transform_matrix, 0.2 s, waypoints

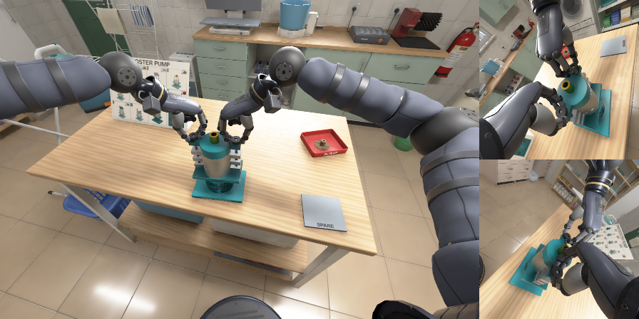R 523 -43 237, 0 0 -100, 30 95 0, 18, tips 15 30 124, 24 62 125, 7 64 124, -10 40 60, -21 40 54. L 554 78 235, 0 0 -100, -47 88 0, 18, tips 16 -31 124, 25 -63 125, 7 -64 125, -10 -40 60, -21 -40 54. Base. Head -6 48. Camera 129 -9 586, 67 -7 -74, -11 -99 0
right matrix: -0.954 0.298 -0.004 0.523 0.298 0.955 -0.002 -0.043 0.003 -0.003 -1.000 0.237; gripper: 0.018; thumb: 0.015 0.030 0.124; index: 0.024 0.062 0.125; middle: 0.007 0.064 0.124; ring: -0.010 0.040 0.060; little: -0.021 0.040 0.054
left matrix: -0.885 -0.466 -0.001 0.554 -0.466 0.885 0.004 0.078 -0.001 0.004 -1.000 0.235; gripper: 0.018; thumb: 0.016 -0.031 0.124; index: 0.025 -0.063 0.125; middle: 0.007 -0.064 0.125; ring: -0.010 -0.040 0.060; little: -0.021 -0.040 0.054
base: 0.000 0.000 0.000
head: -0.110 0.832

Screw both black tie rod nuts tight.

right matrix: -0.786 0.618 -0.004 0.524 0.618 0.786 0.000 -0.043 0.003 -0.003 -1.000 0.237; gripper: 0.003; thumb: 0.017 0.054 0.115; index: 0.022 0.050 0.121; middle: 0.005 0.053 0.120; ring: -0.010 0.041 0.058; little: -0.021 0.041 0.052
left matrix: -0.993 -0.122 -0.002 0.554 -0.122 0.993 -0.003 0.078 0.002 -0.003 -1.000 0.236; gripper: 0.003; thumb: 0.018 -0.059 0.112; index: 0.021 -0.049 0.120; middle: 0.006 -0.048 0.118; ring: -0.010 -0.040 0.058; little: -0.021 -0.040 0.052
